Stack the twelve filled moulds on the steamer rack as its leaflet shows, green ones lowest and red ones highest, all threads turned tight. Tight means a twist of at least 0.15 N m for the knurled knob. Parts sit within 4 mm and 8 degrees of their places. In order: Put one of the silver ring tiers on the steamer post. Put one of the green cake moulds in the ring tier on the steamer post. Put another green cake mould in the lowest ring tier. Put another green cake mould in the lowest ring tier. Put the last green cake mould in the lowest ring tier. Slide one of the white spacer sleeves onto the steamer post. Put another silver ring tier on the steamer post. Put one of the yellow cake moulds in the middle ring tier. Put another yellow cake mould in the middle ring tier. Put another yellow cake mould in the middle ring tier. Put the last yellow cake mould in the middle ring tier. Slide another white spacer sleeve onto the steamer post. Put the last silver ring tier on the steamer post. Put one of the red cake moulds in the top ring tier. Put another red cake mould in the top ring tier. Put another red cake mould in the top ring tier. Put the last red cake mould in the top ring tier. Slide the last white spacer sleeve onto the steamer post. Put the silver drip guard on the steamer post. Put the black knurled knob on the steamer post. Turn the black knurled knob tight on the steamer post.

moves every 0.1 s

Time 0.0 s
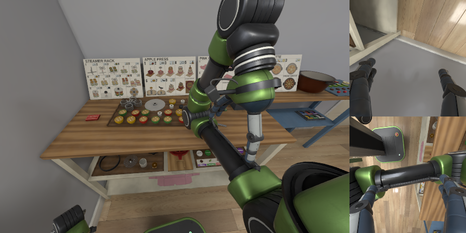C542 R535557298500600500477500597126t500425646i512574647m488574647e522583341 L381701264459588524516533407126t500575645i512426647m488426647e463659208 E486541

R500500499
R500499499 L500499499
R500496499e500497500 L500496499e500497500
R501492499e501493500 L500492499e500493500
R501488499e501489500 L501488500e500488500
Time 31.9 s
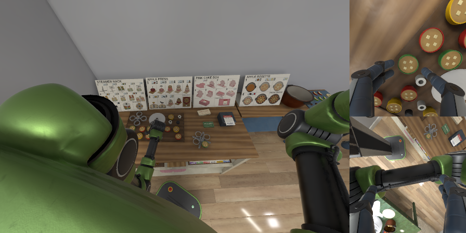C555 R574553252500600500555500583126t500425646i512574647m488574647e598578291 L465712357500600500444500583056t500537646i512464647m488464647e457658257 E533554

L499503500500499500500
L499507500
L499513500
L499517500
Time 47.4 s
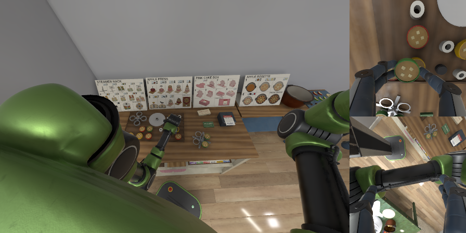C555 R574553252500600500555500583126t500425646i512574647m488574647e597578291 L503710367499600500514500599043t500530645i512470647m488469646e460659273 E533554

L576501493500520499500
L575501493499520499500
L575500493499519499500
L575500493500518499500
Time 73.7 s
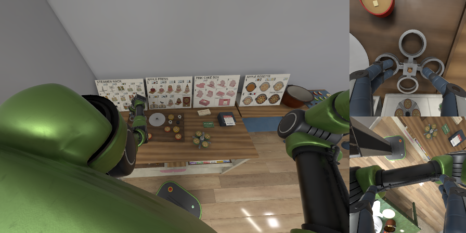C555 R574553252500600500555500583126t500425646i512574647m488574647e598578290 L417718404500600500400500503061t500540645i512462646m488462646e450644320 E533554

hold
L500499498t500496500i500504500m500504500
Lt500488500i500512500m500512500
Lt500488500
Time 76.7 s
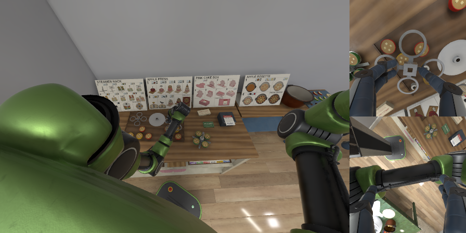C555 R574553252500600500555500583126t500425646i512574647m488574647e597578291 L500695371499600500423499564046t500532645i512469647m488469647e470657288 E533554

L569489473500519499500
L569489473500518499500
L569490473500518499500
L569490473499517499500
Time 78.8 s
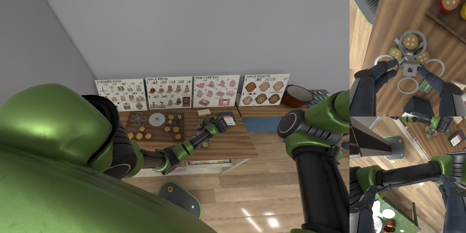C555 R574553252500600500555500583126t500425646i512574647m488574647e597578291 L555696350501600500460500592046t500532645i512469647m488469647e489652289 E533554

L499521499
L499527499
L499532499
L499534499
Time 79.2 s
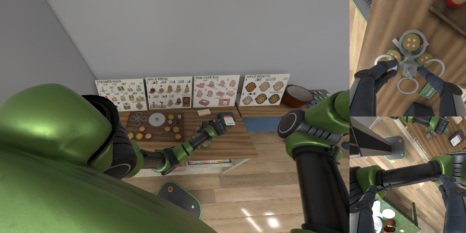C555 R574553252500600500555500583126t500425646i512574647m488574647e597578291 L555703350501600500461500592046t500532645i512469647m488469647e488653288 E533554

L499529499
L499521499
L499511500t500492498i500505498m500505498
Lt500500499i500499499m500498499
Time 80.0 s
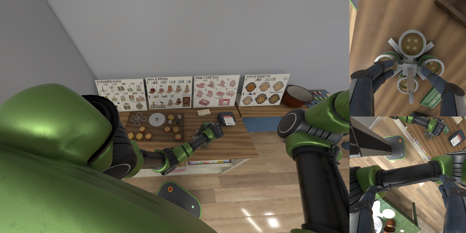C555 R574553252500600500555500583126t500425646i512574647m488574647e597578291 L555713350501600500461500592058t500538646i512463646m488463647e488653288 E533554

hold
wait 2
L500492499
L499482499
L497464502
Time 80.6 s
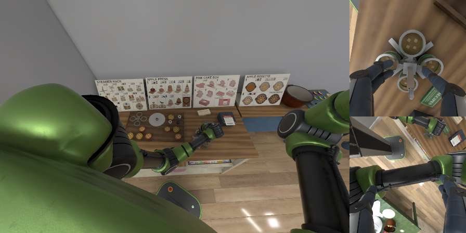C555 R574553252500600500555500583126t500425646i512574647m488574647e597578291 L555711350501600500461500592059t500539646i512462646m488463647e488653288 E533554

L491451506500499501500
L480445516500497501500
L467450526500494501500t500499500
L455466536500492501500t500496499i500503500m500503500
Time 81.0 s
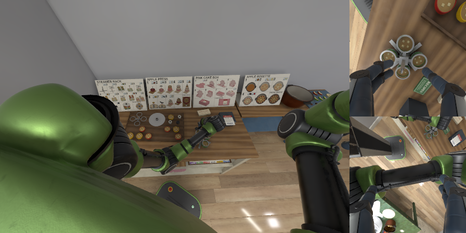C555 R574553252500600500555500583126t500425646i512574647m488574647e597578291 L550695355500600500458500591059t500539646i512462646m488463647e487653290 E533554

L447484543500490501500t500499500i500500501m500501500
L444501546500489501500t500496500i500503500m500503500
L443512547500489500500t500501500i500501500m500500499
L443519546500490500500m500499500
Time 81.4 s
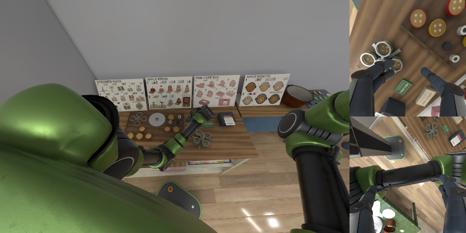C555 R574553252500600500555500583126t500425646i512574647m488574647e597578291 L534693369500600500448500585054t500536646i512464647m488465646e483653294 E533554

L444522545500490500500t500501500m500499500
L444524545501490500500
L445525545501490500500
L445525545501491500500
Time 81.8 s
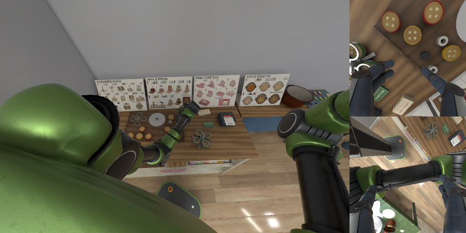C555 R574553252500600500555500583126t500425646i512574647m488574647e597578291 L518700382500600499440501580056t500537645i512464647m488464646e478652299 E533554

L445525545501491501500
L446524544501492501500
L449522541501493501500
L459518533501494500500
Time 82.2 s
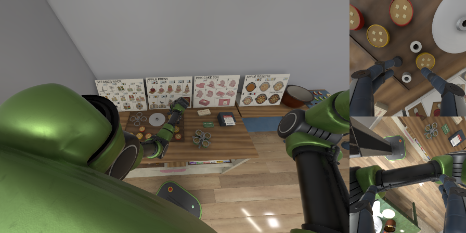C555 R574553252500600500555500583126t500425646i512574647m488574647e597578290 L499709399500600499432501573056t500537645i512464647m488464646e476650307 E533554

L471512523
L484506513
L492502505
hold
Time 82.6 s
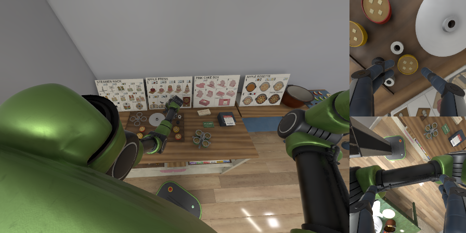C555 R574553252500600500555500583126t500425646i512574647m488574647e597578290 L492712405500600499429501571056t500537645i512464647m488464646e474648312 E533554

hold
hold
hold
L500503499500499500500
L501507499
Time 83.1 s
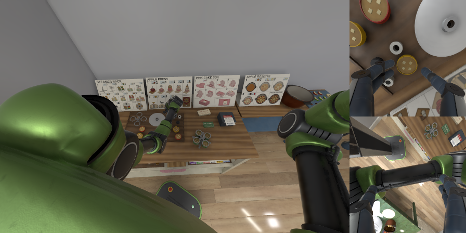C555 R574553252500600500555500583126t500425646i512574647m488574647e597578290 L491713406500600500429500570056t500537645i512464647m488464646e474648312 E533554

L501513499
L501517499
L501517499
L500513499
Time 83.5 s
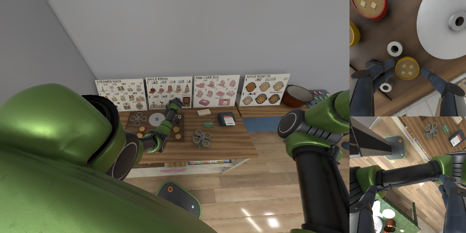C555 R574553252500600500555500583126t500425646i512574647m488574647e597578290 L491718406500600500429500570056t500537645i512464647m488464646e475647313 E533554

L500508499
hold
hold
Lt500496500i500504500m500504500
Lt500492500i500507500m500507500
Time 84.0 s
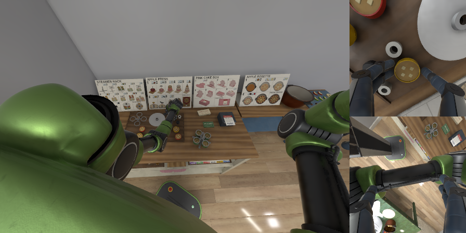C555 R574553252500600500555500583126t500425646i512574647m488574647e597578290 L491720406500600500429500570054t500536645i512465647m488465646e475647313 E533554

Lt500496500i500503500m500503500
Lt500498500i500503500m500502500
Lt500497500m500502500
Lt500492498i500506499m500506499
Lt500487497i500510498m500510498
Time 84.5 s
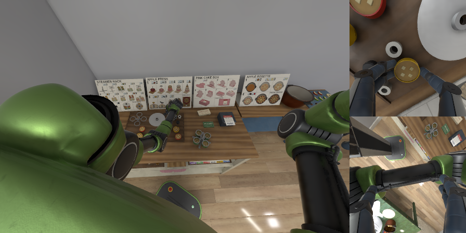C555 R574553252500600500555500583126t500425646i512574647m488574647e597578290 L491720406500600500429500570045t500531645i512469647m488469647e475647313 E533554

Lt500487497i500511498m500510498
L500498499t500487497i500512498m500511498
L500492499
L502484498
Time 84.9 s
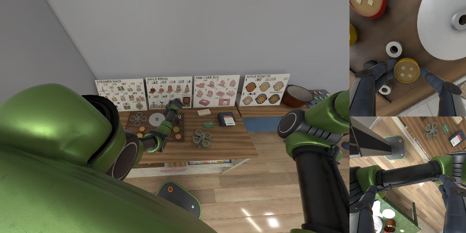C555 R574553252500600500555500583126t500425646i512574647m488574647e597578290 L492719406500600500429500570044t500530645i512470647m488469646e475647313 E533554

L512473495
L526467490500501500500
L543470483500503500500
L555478478500504500500
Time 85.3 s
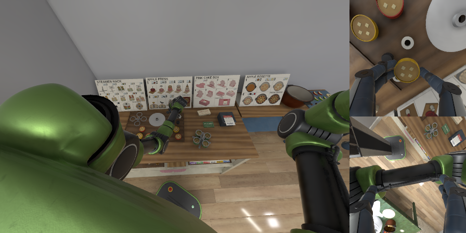C555 R574553252500600500555500583126t500425646i512574647m488574647e597578290 L500710402500600500430500571044t500530645i512470647m488469646e477648311 E533554

L563488473500504500500
L565494470500504500500
L564497467500504500500
L563498465500504500500
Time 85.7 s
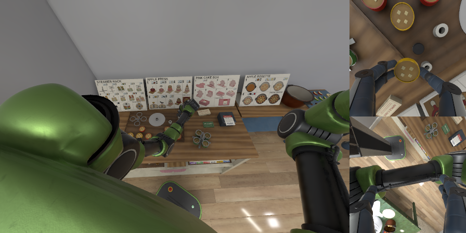C555 R574553252500600500555500583126t500425646i512574647m488574647e597578290 L521708393499600501433499574044t500530645i512470647m488469646e483647308 E533554

L562498462500504500500
L561498460499504500500
L559498458499505500500
L557498456499505499500
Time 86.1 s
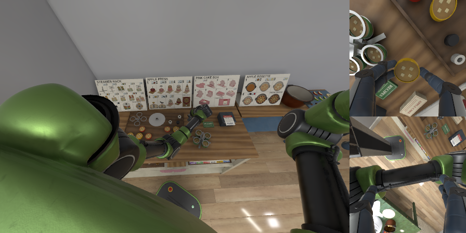C555 R574553252500600500555500583126t500425646i512574647m488574647e597578290 L541708380499600500437499578044t500530645i512470647m488469646e491646305 E533554

L556498454500504499500
L554498453500504499500
L550499453500504500500
L545499455500504500500
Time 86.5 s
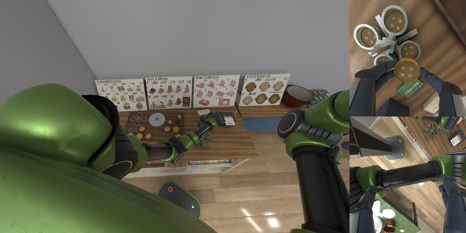C555 R574553252500600500555500583126t500425646i512574647m488574647e597578291 L556707367500600501440499580044t500530645i512470647m488469646e498645300 E533554

L535499463499503500500
L525498473
L513499484499502499500
L505499492
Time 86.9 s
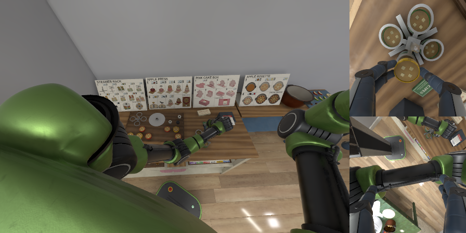C555 R574553252500600500555500583126t500425646i512574647m488574647e597578291 L566707357500600500443500582044t500530645i512470647m488469646e503644297 E533554

hold
hold
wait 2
L499503499
L498507499
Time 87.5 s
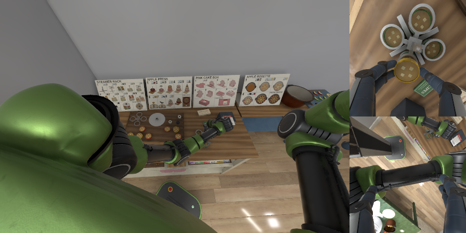C555 R574553252500600500555500583126t500425646i512574647m488574647e597578291 L567707356500600500443500582044t500530645i512470647m488469646e503644297 E533554

L498512499
L498515500
L499514500
L499512500t500491498i500509498m500508499
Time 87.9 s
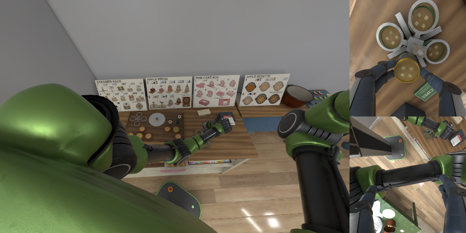C555 R574553252500600500555500583126t500425646i512574647m488574647e597578291 L566712356500600500443500582044t500530645i512470647m488469646e503644297 E533554

Lt500497500i500503500m500503500
Lt500501500i500499500m500499500
Lt500502500i500498500m500498500
Lt500503500i500497500m500497500
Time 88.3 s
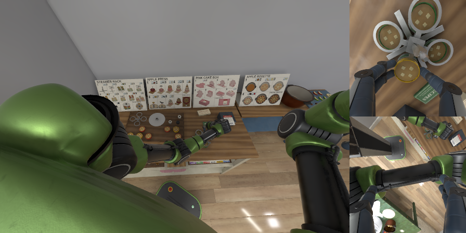C555 R574553252500600500555500583126t500425646i512574647m488574647e597578291 L566714356500600500443500582047t500532645i512468647m488468647e503643297 E533554

Li500497500m500497500
Lt500502500m500498500
Lm500499500
Lt500501500
Lt500501500
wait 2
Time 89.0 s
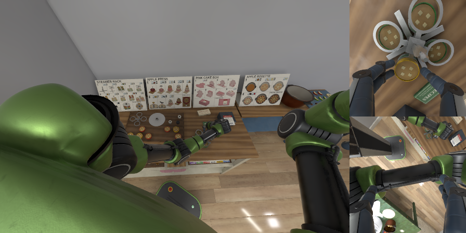C555 R574553252500600500555500583126t500425646i512574647m488574647e597578291 L566714356500600500443500582053t500535645i512465647m488465647e503643297 E533554

L499492499
L498482499
L494464499
L487451500
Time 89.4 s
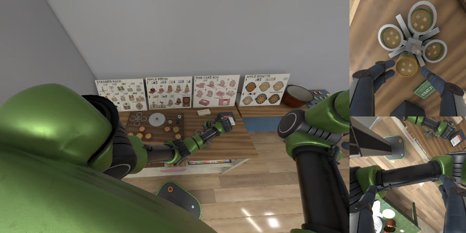C555 R574553252500600500555500583126t500425646i512574647m488574647e597578291 L566709356500600500443500582053t500535645i512465647m488465647e502644297 E533554

L473445500500502500500
L458447500500503501500
L442458499500504501500
L432469500500504501500t500502500i500499500m500499500
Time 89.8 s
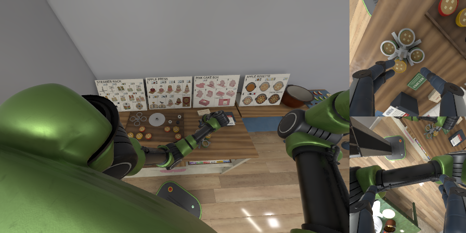C555 R574553252500600500555500583126t500425646i512574647m488574647e597578291 L555692357500600500445500584053t500535645i512465647m488465647e493649294 E533554

L426482499
L424491500500503500500
L423498500m500499500
L423502500
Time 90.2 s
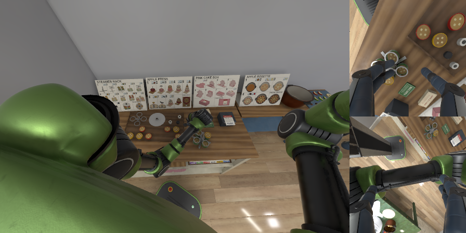C555 R574553252500600500555500583126t500425646i512574647m488574647e597578291 L528688357501600500448500586055t500537645i512465647m488465647e478656287 E533554

L424506499500500501500
L424509499501499501500
L425512499501497501500
L425513499501496501500
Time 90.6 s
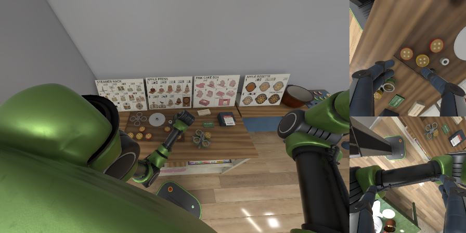C555 R574553252500600500555500583126t500425646i512574647m488574647e597578291 L507691358500600500448500585055t500537645i512465647m488464647e464659277 E533554

L425515499500495501500
L425515499500495501500
L426515499500494500500
L426516499501493501500
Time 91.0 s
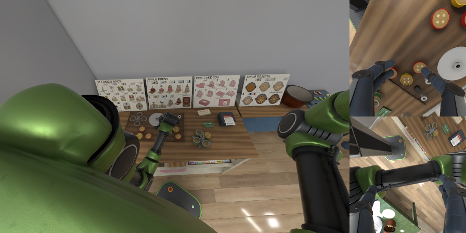C555 R574553252500600500555500583126t500425646i512574647m488574647e598578291 L480696358501600500442501582055t500537645i512465647m488464647e458659267 E533554

L426516500501493501500
L426516500501492501500
L425516500500492501500
L425516499500492501500
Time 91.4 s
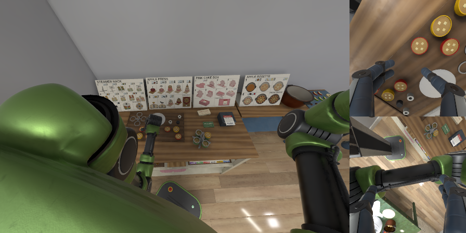C555 R574553252500600500555500583126t500425646i512574647m488574647e598578291 L459701358500600500436500577055t500537645i512465647m488464647e458658260 E533554

L425516499501492501500
L426516499501493501500
L425515500501493501500
L426515500500494501500
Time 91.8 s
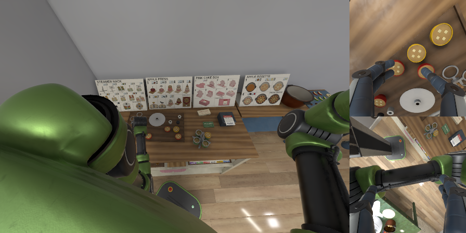C555 R574553252500600500555500583126t500425646i512574647m488574647e598578291 L432707359501600500429500571055t500537645i512465647m488464647e461659261 E533554

L427515500500495501500
L432514500500496501500
L445511500
L460508500
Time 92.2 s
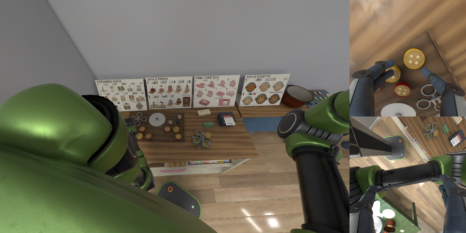C555 R574553252500600500555500583126t500425646i512574647m488574647e598578291 L413711359501600500427501568055t500537645i512465647m488464647e461659268 E533554

L477504500
hold
hold
hold
hold
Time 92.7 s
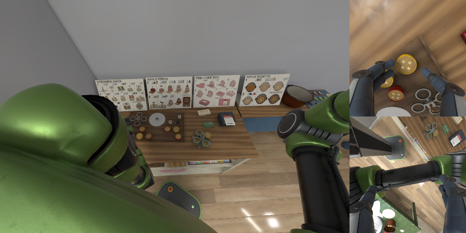C555 R574553252500600500555500583126t500425646i512574647m488574647e598578291 L407712359500600500426500568055t500537645i512465647m488464647e459659270 E533554

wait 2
L500503498
L501507498
L501514498
L502517498
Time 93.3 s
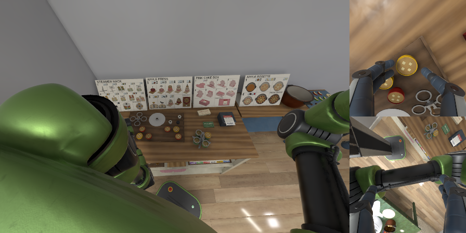C555 R574553252500600500555500583126t500425646i512574647m488574647e598578291 L407715359500600500426500568055t500537645i512465647m488464647e460659270 E533554

L501517498
L501514498
L500508499
hold
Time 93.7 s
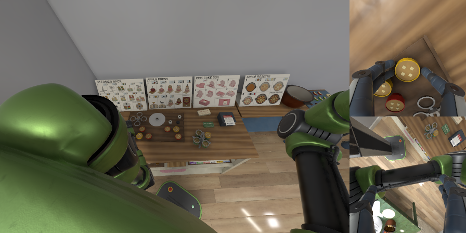C555 R574553252500600500555500583126t500425646i512574647m488574647e598578291 L408720359500600500426500568055t500537645i512465647m488464647e460659270 E533554

hold
Lt500496500i500505500m500504500
Lt500489500m500511500
Li500506500m500510500
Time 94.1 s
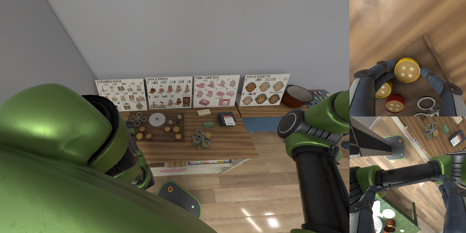C555 R574553252500600500555500583126t500425646i512574647m488574647e598578291 L408720359500600500426500568046t500531646i512468647m488469647e460659270 E533554

Lt500495500i500506500m500505500
Lt500499499i500502499m500502499
Lt500493498i500505498m500506498
Lt500488497i500508498m500510498
Lt500485496i500510498m500512497
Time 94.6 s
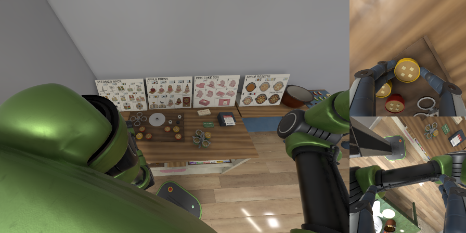C555 R574553252500600500555500583126t500425646i512574647m488574647e598578291 L408720359500600500426500568044t500531645i512470646m488470647e460659270 E533554

L500498499
L500492499
L502484499i500510498
L514473500501504500500
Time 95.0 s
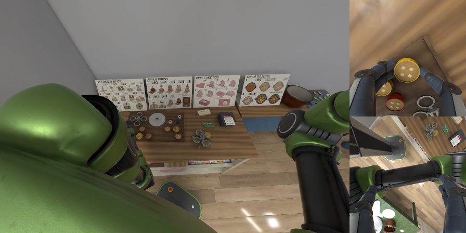C555 R574553252500600500555500583126t500425646i512574647m488574647e598578291 L408719359500600500426500568043t500530645i512470647m488470647e460659270 E533554

L530467500500508500500
L549470501500514500500
L562480500500517500500
L570489501500520499500
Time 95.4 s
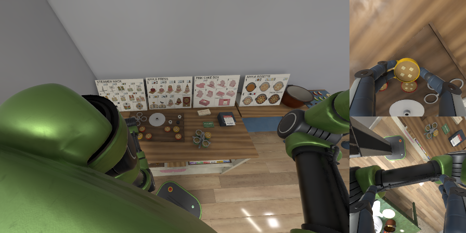C555 R574553252500600500555500583126t500425646i512574647m488574647e598578291 L420709359499600500435499576043t500530645i512470647m488470647e462659265 E533554

L573495501500522499500
L574498501500523499500
L575499502500524499500
L575500501500525499500
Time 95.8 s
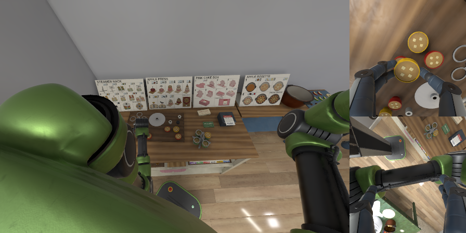C555 R574553252500600500555500583126t500425646i512574647m488574647e597578291 L444708360499600500456499590043t500530645i512470647m488470647e461658258 E533554

L575499502500525499500
L575499502500525499500
L575499502500524499500
L575499502500524499500
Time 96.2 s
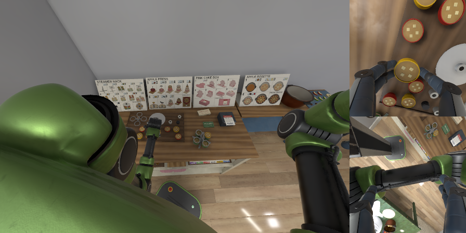C555 R574553252500600500555500583126t500425646i512574647m488574647e598578291 L468708361499600500482500598043t500530645i512470647m488470647e457658258 E533554

L575499502500523498500
L575499502500523498500
L575499502500522498500
L575499502500521499500
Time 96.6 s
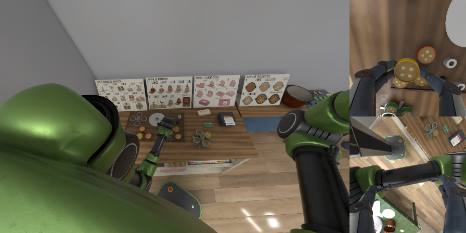C555 R574553252500600500555500583126t500425646i512574647m488574647e597578291 L489708361499600500505500600043t500530645i512470647m488470647e457659264 E533554

L575499502500520499500
L575499502500519499500
L576499502500518499500
L576499502500517499500
